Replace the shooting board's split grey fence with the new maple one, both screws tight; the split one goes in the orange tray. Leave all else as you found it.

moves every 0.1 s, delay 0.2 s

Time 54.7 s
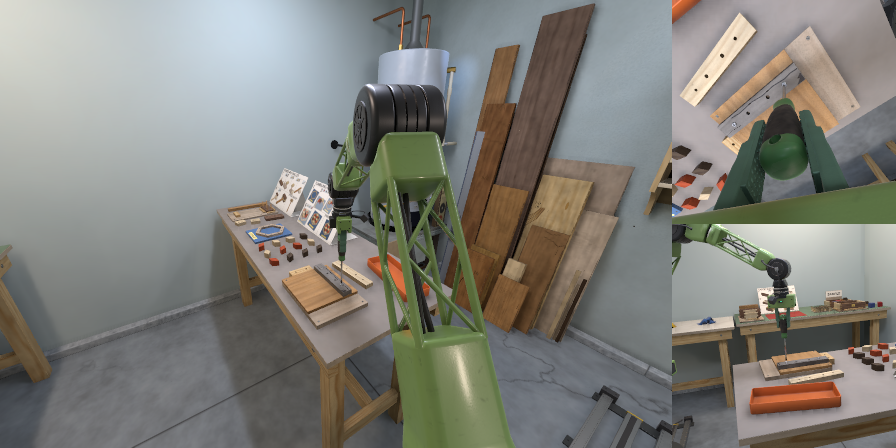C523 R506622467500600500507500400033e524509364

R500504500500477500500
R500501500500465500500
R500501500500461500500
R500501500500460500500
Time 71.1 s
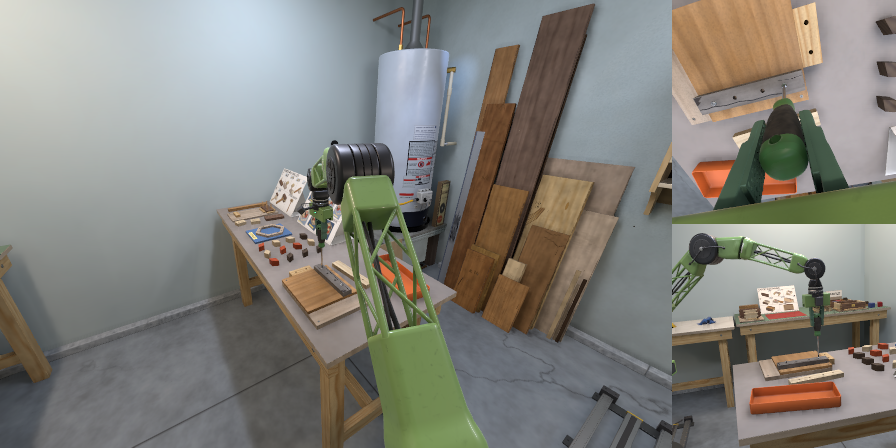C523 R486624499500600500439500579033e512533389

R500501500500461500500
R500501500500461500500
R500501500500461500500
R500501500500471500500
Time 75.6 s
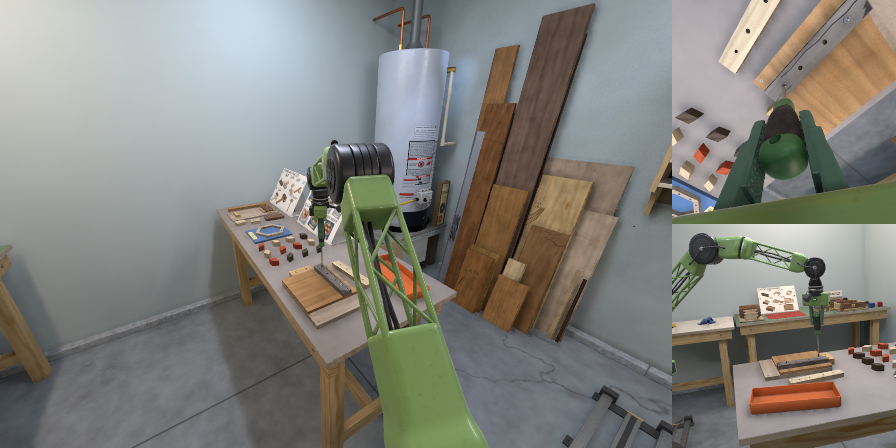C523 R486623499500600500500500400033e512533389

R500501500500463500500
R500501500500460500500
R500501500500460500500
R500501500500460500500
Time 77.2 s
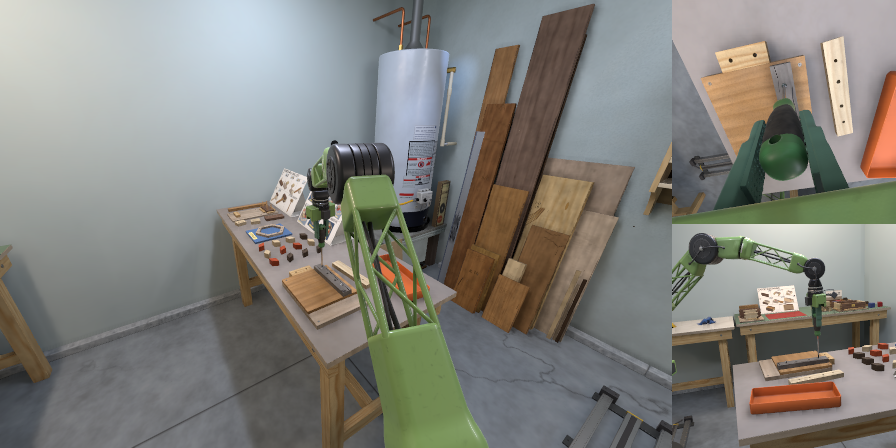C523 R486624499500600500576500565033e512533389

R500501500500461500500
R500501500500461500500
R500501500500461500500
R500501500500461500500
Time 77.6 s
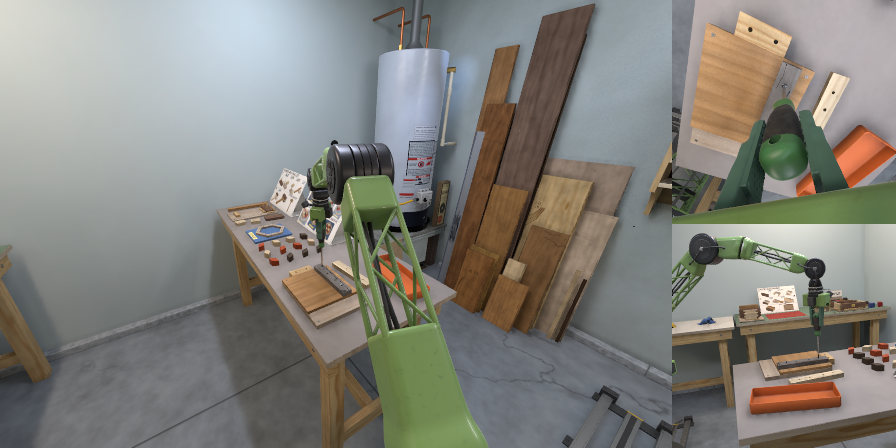C523 R486624499500600500526500597033e512533389

R500501501500461500500
R500501501500461500500
R500501500500461500500
R500501500501461500500
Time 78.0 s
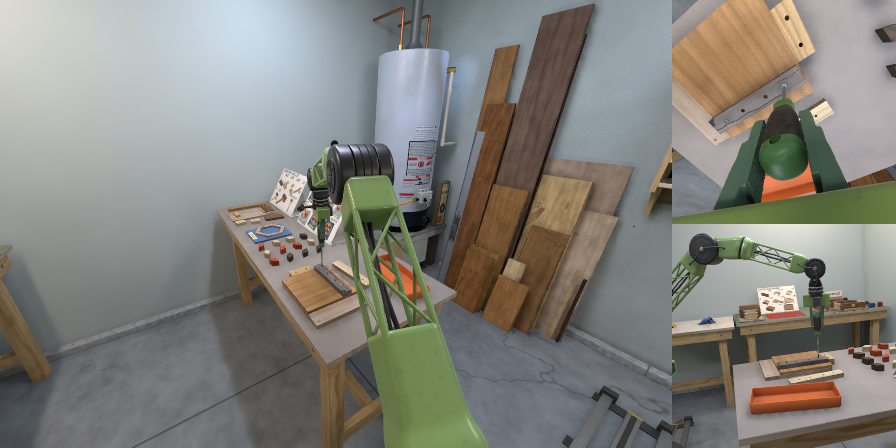C523 R486624499500600500466500594033e512533390

R500501500501461500500
R500501501500461500500
R500501501500461500500
R499501500500461500500
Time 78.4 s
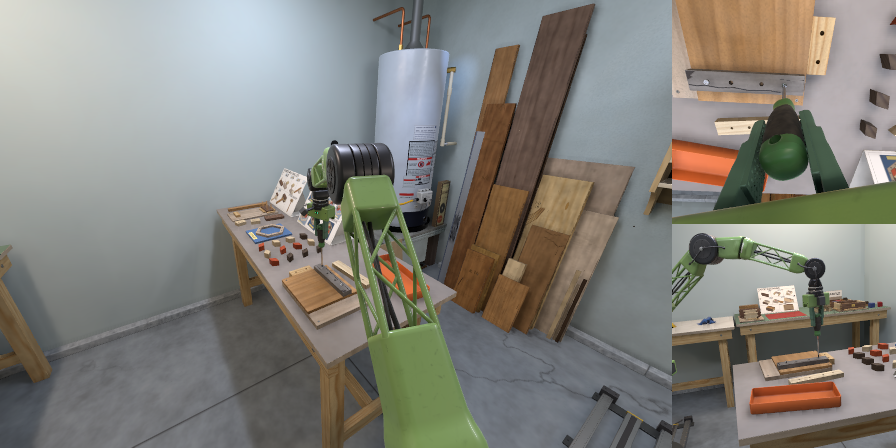C523 R486624499500600500418500558033e512533389

R499501500501461500500
R500501500500471500500
R500501500500487501500
hold
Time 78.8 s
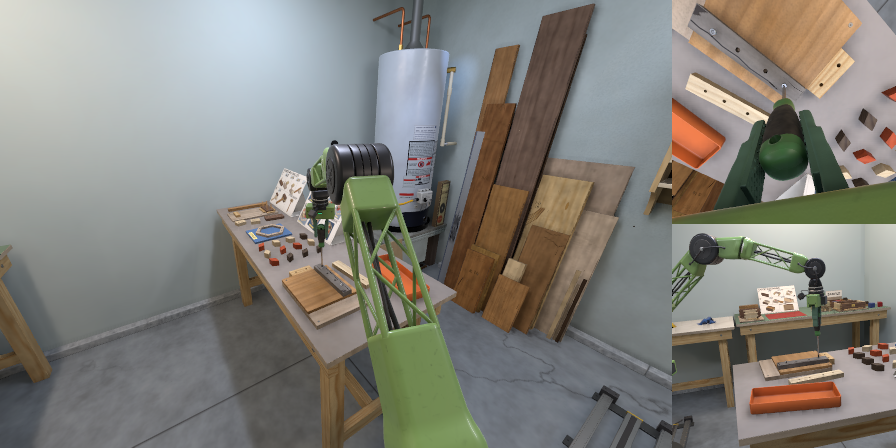C523 R486624499500600500400500503033e512533390

hold
R499501501500501500500
R500497500500502500500
R500494500500506500500
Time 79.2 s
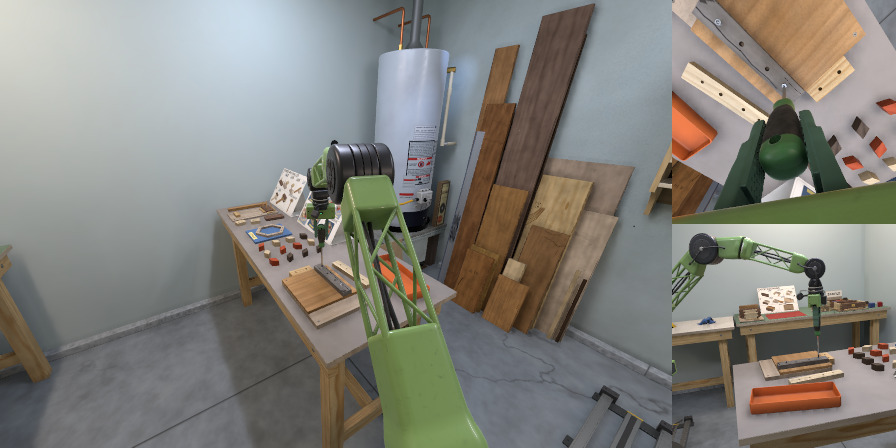C523 R486624499500600500400500497033e512533389

R500494500501520501500
R500498501500533500500
R500500500500538500500
R499500500500539500500
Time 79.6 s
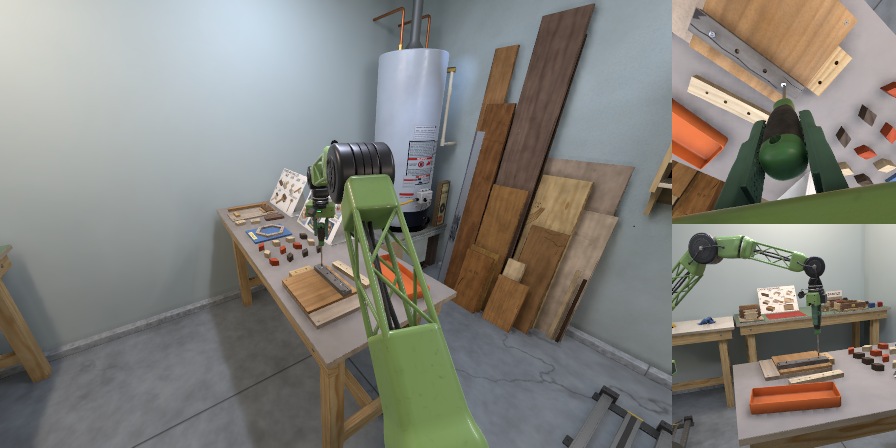C523 R486622499500600500402500519033e512532389

R500499499500539500500
R500500500500538500500
R500500500500538500500
R500499500500539500500
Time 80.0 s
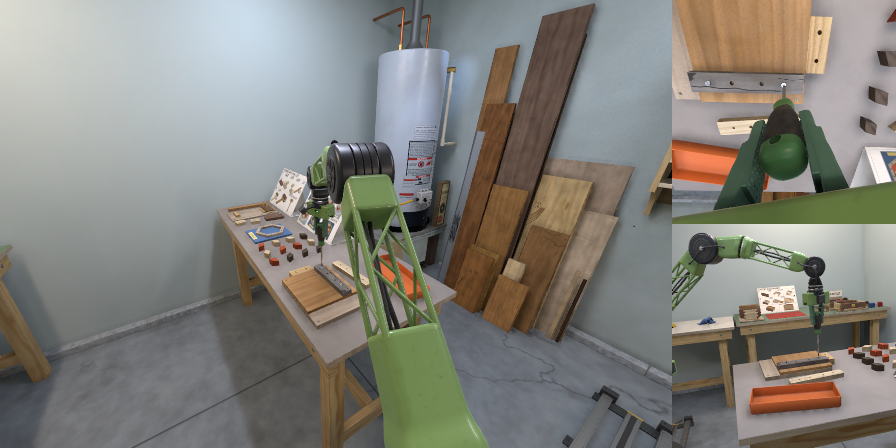C523 R486622499500600500430500571033e512532389

R500500500500539500500
R500500500500539500500
R500500500500539500500
R500500500500539500500
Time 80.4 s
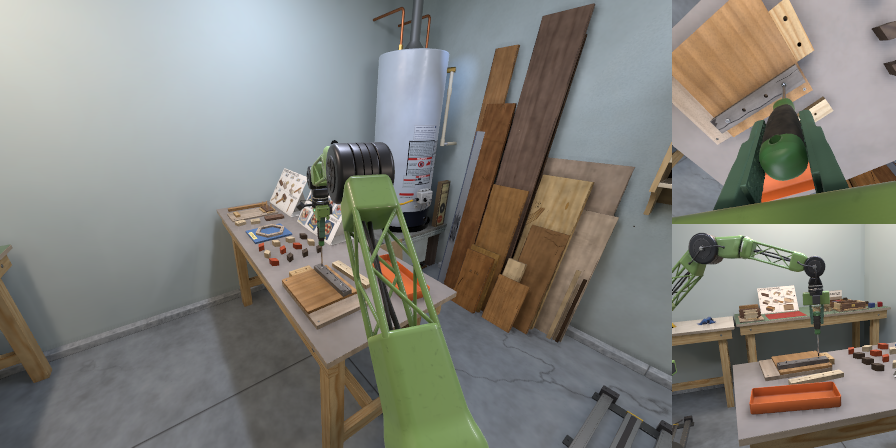C523 R486622499500600500482500598033e512532389

R500499500500539500500
R500500500500539500500
R500500500500538500500
R500500500500538500500
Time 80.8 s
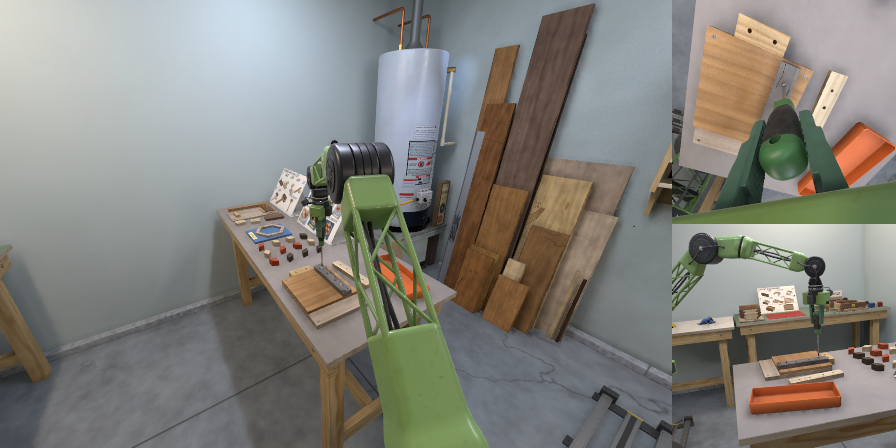C523 R486622499500600500542500591033e512533389

R500500500500539500500
R500500500500539500500
R500499500500539501500
R500499500500539501500
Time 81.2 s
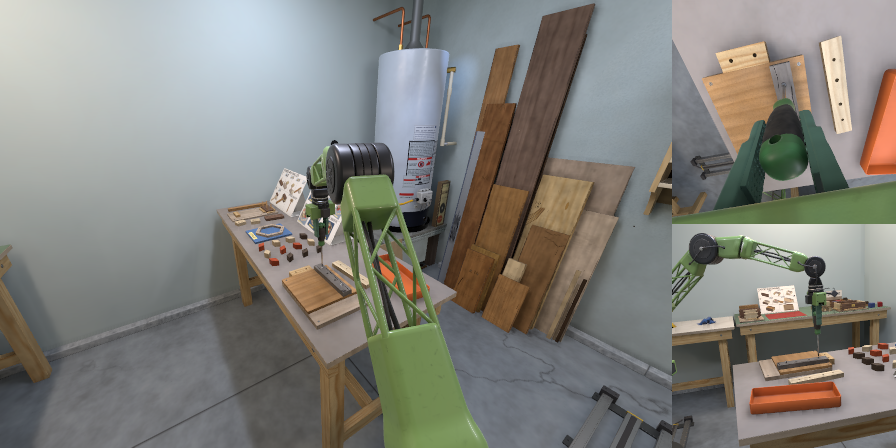C523 R486622499501600500586500551033e512533389

R500500500500539500500
R500500500500539500500
R500500500500539500500
R500499500500539500500
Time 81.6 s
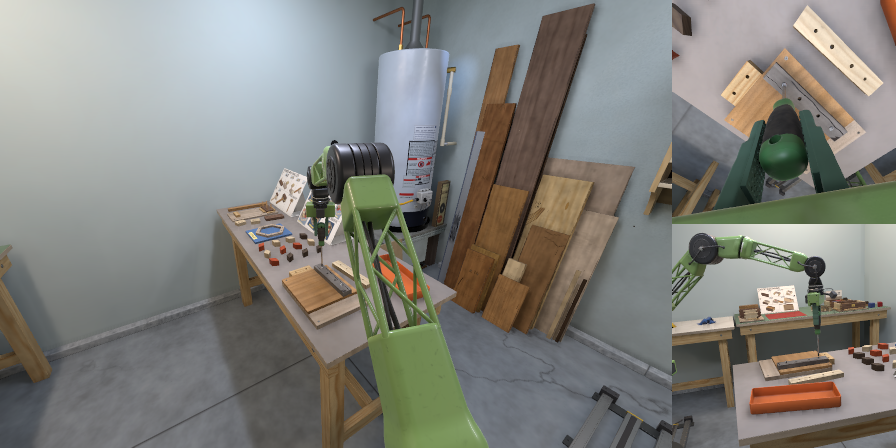C523 R486622499500600500600500493033e512533389

R500500500500539500500
R500500500500538500500
R500500500500538500500
R500500500500539500500
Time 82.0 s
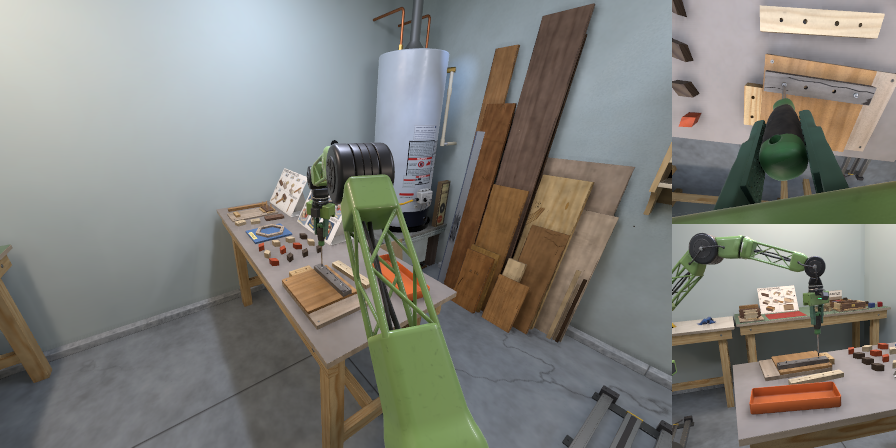C523 R486622499500600500578500438033e512533389

R500499500500539500500
R500499500500539500500
R500500500500538500500
R500503500500525500500
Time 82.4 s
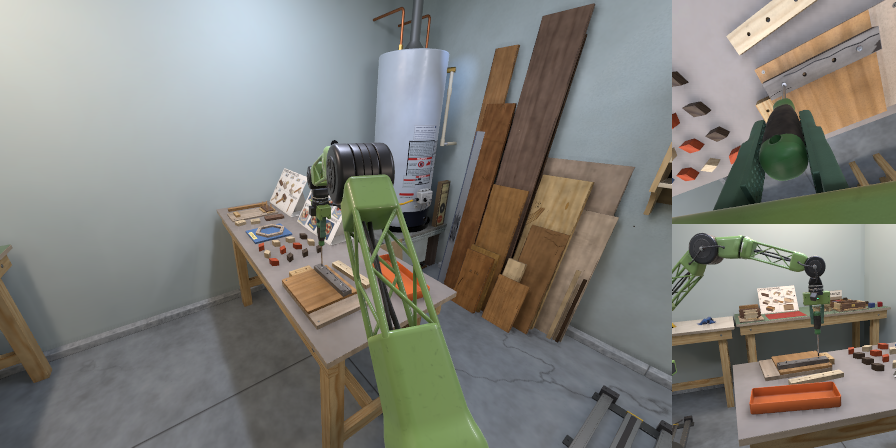C523 R486622499500600500529500404033e512533389

R500507500
R500506500500488500500
R500502500500470500500
R500501500500462500500
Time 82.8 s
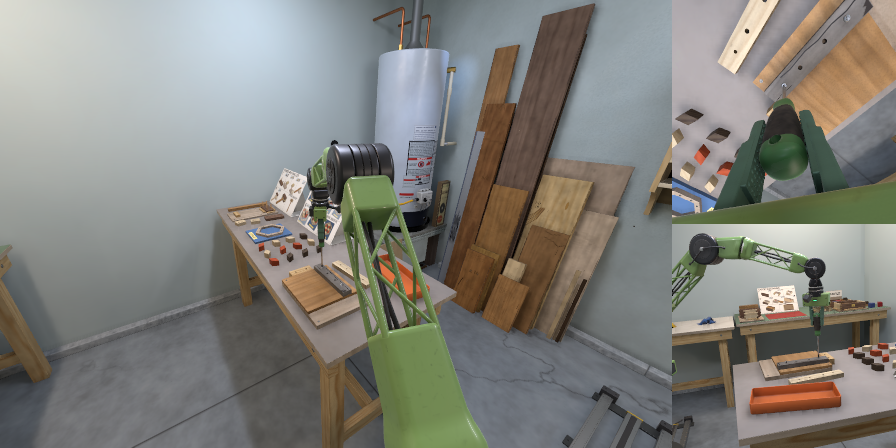C523 R486624499500600500503500400033e512533389

R500501500500461500500
R500501500500461500500
R500501500500461500500
R500501500500461500500
